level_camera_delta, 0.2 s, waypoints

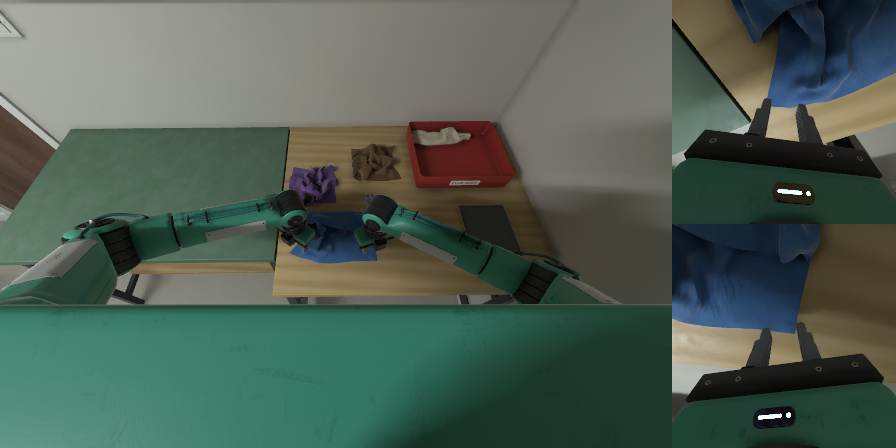R 113 763 351, 1 100 1, 94 -1 34, 36. L -117 762 362, -1 100 -1, 81 1 -58, 36. Base. Head 0 60. Camera 816, 0 87 50, 100 0 0

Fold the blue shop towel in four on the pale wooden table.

R500508498500514500500 L499508498500492500500 B500500500 E500500
